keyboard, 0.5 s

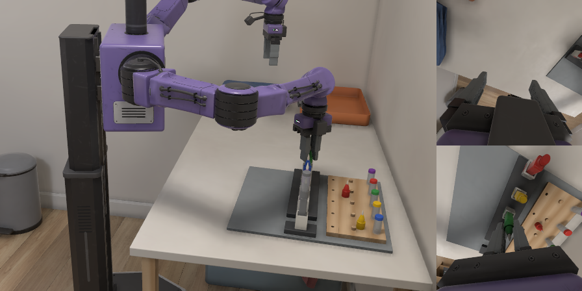R 278 573 1339, 0 100 -1, 91 0 41, 21. L 198 404 1794, 0 100 0, 11 0 -99, 94. Base. Camera 1506, 1 38 92, 100 -4 0

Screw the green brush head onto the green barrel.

R> e60 x20
